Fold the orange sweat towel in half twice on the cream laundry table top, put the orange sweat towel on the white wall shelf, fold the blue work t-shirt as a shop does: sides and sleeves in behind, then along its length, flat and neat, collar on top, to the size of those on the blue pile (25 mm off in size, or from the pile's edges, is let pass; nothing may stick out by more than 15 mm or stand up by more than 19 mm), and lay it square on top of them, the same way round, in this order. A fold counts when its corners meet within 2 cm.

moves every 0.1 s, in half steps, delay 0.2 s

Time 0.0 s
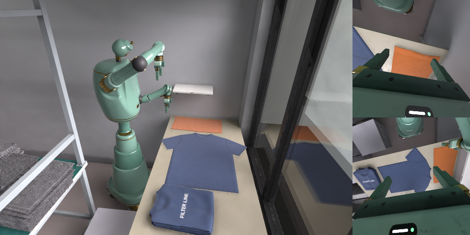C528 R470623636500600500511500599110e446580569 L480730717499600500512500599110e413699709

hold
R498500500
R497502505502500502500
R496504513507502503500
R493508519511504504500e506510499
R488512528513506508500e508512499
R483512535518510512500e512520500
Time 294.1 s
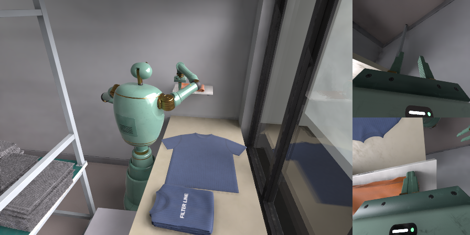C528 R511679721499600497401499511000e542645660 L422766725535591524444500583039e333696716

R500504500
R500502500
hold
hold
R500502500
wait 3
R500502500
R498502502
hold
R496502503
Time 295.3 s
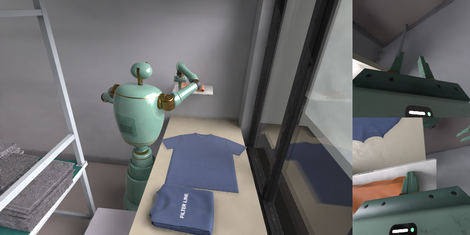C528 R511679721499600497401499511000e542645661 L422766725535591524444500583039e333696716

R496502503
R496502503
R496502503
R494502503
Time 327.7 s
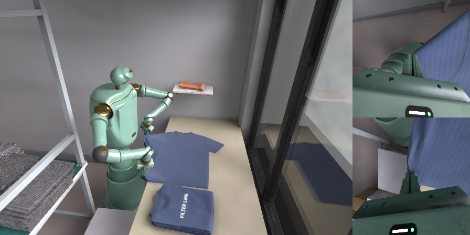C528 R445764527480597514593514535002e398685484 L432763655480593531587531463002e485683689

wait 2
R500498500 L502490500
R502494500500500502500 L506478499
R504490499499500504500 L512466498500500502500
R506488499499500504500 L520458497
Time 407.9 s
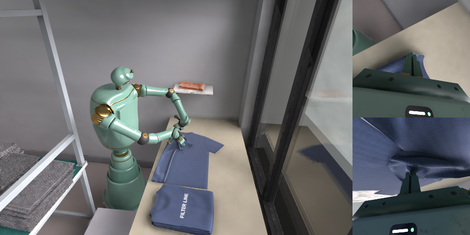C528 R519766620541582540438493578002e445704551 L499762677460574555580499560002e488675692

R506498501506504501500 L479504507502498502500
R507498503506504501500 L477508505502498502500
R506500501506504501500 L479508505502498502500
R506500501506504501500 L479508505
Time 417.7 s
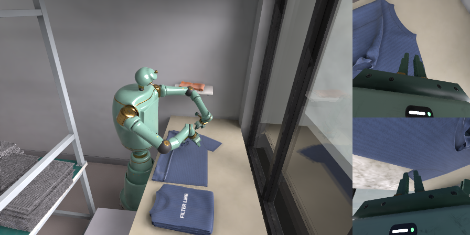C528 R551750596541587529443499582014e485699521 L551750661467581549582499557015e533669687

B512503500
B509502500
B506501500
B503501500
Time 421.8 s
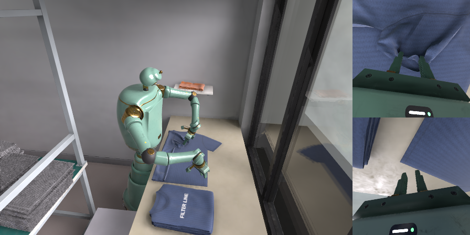C528 R550755514528594521439500579022e465690485 L521769631463591516540500592042e538680684

L500506500
L498506500
hold
hold
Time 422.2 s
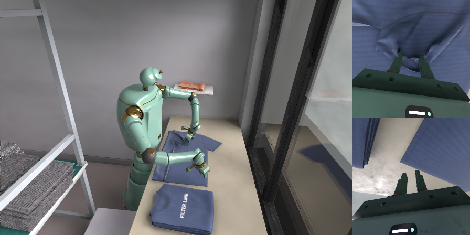C528 R550755514528594521439500579022e465690485 L521770631463591516540500592042e538681683

L500504500
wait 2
L500494500
L500482500
L502468500
L506458501500502500497
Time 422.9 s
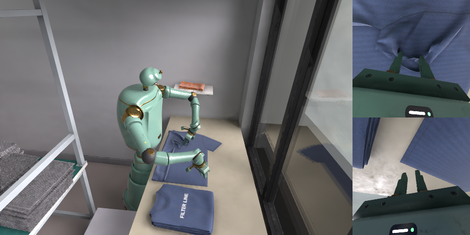C528 R550755514528594521439500579022e465690485 L521769631463591516540500592042e538680684

L514458500502510502500
L522460501503518504497
L535462501503520504500
L545464502503520506496
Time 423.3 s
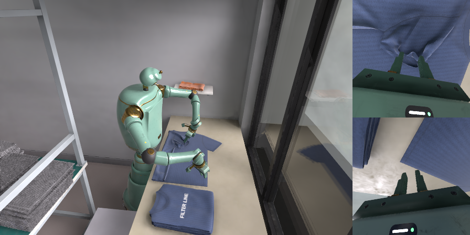C528 R550755514528594521439500579022e465690485 L524761631463591519544500590035e540674683

L557470502503522506500
L567474502503522504500
L567482504502518502500
L563488503502516502496
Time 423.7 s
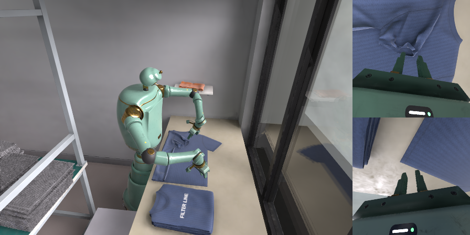C528 R550755514528594521439500579022e465690485 L535754631463589526558500581031e541670679

L551494503502512502500
L536496501500510500500
L520498501500506500500
hold
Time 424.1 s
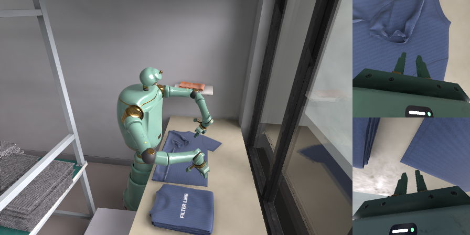C528 R550755514528594521439500579022e465690485 L547752632465588531566500575027e542670675

hold
hold
L512500502497500496500
L527498504493502493500
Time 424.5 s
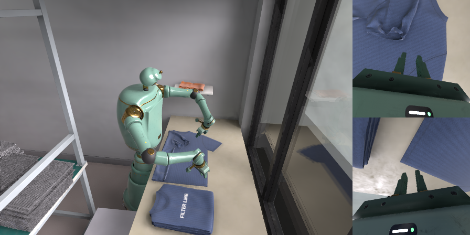C528 R550755514528594521439500579022e465690485 L549751632465588532568500573027e542670674

L544498508490504489500
L558498510486506486497
L570500510483506482500
L576500509481506481500
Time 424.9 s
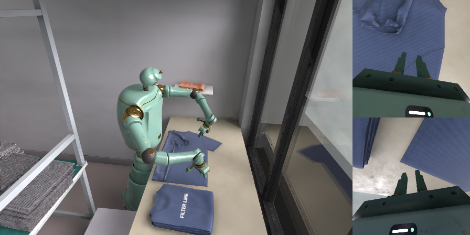C528 R550755514528594521439500579022e465690485 L558751633472593526570501572024e541670677

L574500507481508479500
L572500508478506477500
L568504506478504477500
L563508505479502479500
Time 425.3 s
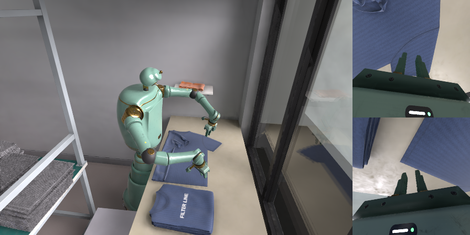C528 R550755514528594521439500579022e465690485 L574751635487598513573501568024e540672682

L561512503479500479500
L559514504477500479500
L557518504477500479500
L555520502478500477500
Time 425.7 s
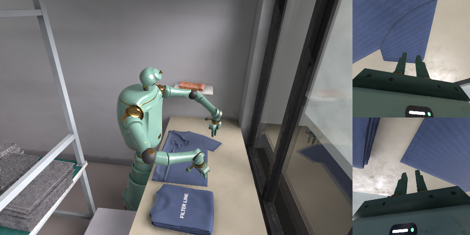C528 R550755514528594521439500579022e465690485 L588754635502600497574501567024e538676687

L547522501481500479500
L537520503481500483500
L527514502486500486500
L518510499491500491500
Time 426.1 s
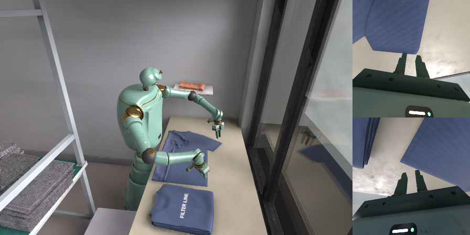C528 R550755514528594521439500579022e465690485 L599759636517597481574500567024e536681689

L508506499495500495500
hold
hold
R504502497 L500500500
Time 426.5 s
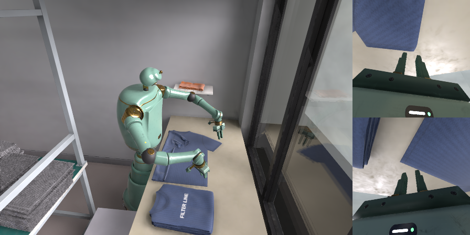C528 R550755514528594521439500579022e465690485 L600760636520596478574500567024e536683690

R509508495500498502503 L504504497
R513514490500496502500 L506508497
R516520488500496500500 L506510497
R517524489500496498500 L506514497
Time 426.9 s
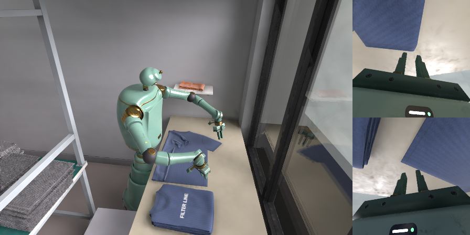C528 R552757512526594522438499578025e467690487 L601762636520596478574500567024e536683689

R515528490500496498503 L506518497
R511532492500496500500 L504520497
R505534495 L502522500
R502530498 L500522502
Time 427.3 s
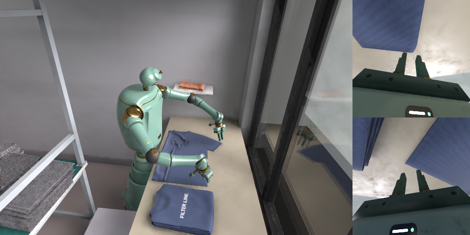C528 R555763511526594523436499576028e471693490 L602765635520596478574500567024e536686685

R498526498498500498500 L498520500
R498520500 L498516498
R500516500 L500512500
R500508500500500500500 L500506502
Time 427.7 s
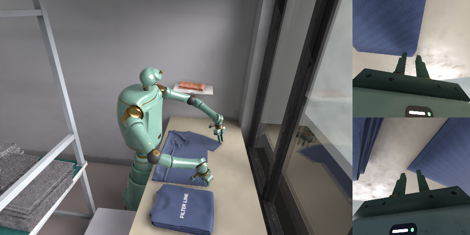C528 R555769511526594522435500576028e471696493 L602770635520596478574500567024e536688683

hold
hold
hold
hold
R500500500502500502500 L500500500498500502500
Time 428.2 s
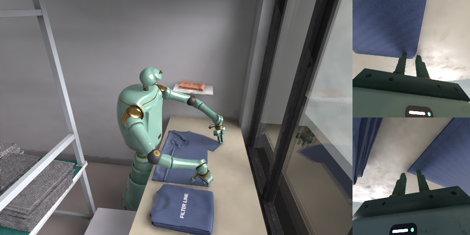C528 R555770510526594522435500576028e472697493 L602771635520596478574500567024e535689683

R500502500505500503500 L500500500496500503500
R500502502505500503500 L500500498495500505500
R498502502505500503500
L498500500498500502500
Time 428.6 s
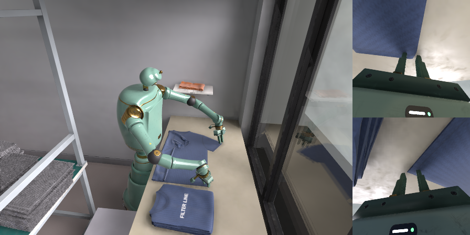C528 R555771511524594525435497576028e473697494 L603771635518596476574503567024e535690682

hold
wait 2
R500500500
R500502500 L500502500
R500504500 L500504500
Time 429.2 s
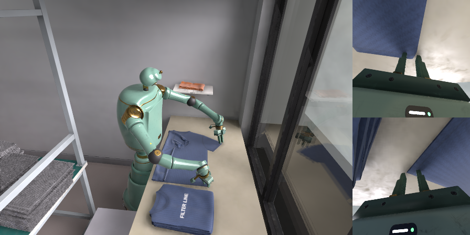C528 R555771511523594526435495576028e473697495 L602771635517596475574505567024e535690682

R498504500 L498506500
R498504502 L498506500
R500506502 L498508500
R500508502
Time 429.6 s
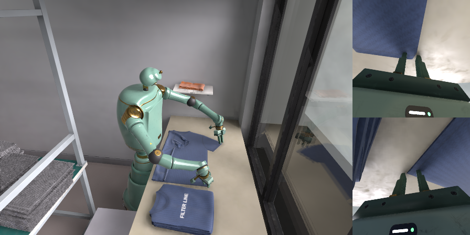C528 R555772511523594526435495576028e473698495 L602772635517595475574505567024e535690681

L500506500
R498506500
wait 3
R498506502498500500496 L498506500500500500496
hold
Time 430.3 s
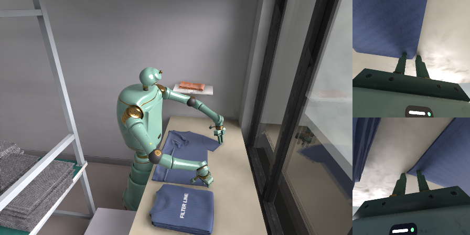C528 R555772511524594526435495576028e473698495 L603772635517595475574505567025e535690681

R498504502500500500495 L498506500502500500496
R496504503
R496506503500500500497 L498506498500500500497
L496506499500500500500
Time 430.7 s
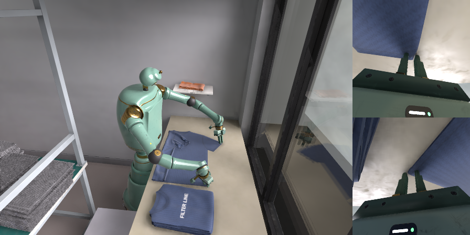C528 R555772511524594526435496576019e473698495 L602772635517595475574505567017e535690681

R496506503498500502495 L498506498502500500497
L498506498
R498504502500498500497 L498506498500500500497
R496504503
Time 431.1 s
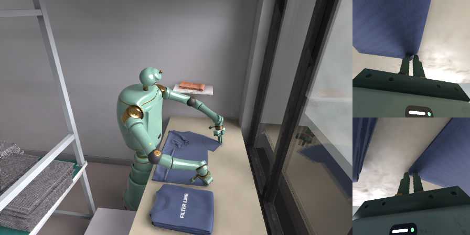C528 R554772512524594525436496576011e473698495 L602772634517595475574504567010e535690681

R496506503500500500497 L496506501500500500497
L496506499
R496506503
L496506499
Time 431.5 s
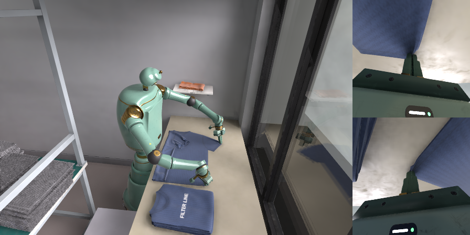C528 R554772512524594526435496576000e472698494 L601772634517595475574505568003e535690682

R496504503
hold
L498506498
R498506502
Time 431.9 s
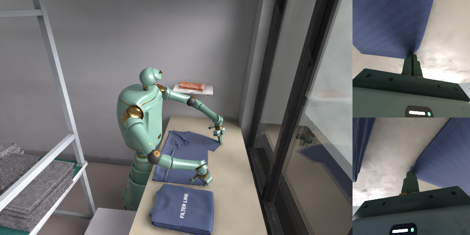C528 R554772512524594526435496576000e472698494 L601772634517595475574504568003e535690682

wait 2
R498502500
R498498500500500502507
R498492502
R500488502500498500508
R500488500498494500500
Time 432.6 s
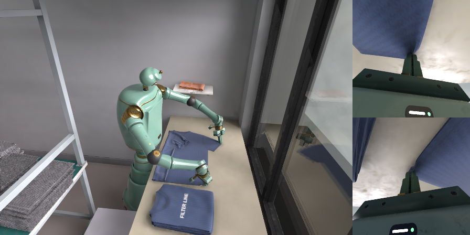C528 R553771513523594526435495576004e472697494 L601772634517595475574504568003e535690682

R500492500498488502508
R503498504498482502500
R505500503498478502506
R503498504498478502500
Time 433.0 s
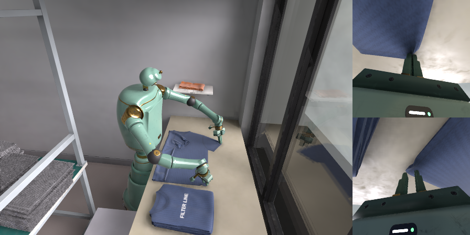C528 R554769513520594526429496570018e473697494 L601772634517595475574504568003e535690682

R505498505498482502503
R505500503498486502500
R502500502498490500500
hold
